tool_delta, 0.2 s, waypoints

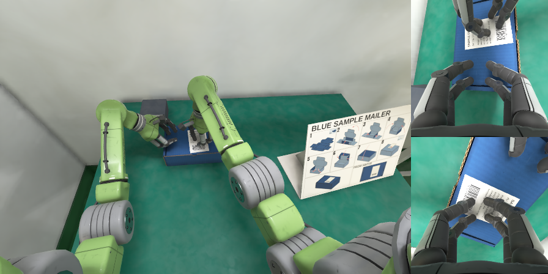R -19 622 457, -4 100 -1, -55 -2 84, 14, tips 18 -15 146, 18 15 146, -18 17 148, -18 -15 147. L -138 611 464, 56 79 25, 8 26 -96, 21, tips 18 19 147, 18 -19 146, -18 -19 147, -18 19 146. Base. Camera 719, 0 80 60, 100 0 0

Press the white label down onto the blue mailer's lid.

R517488504502501500501t500500500i500499500m500494498r500500500 L498501505500500500501t500500500i500500500m500499500r500504502 B500500500
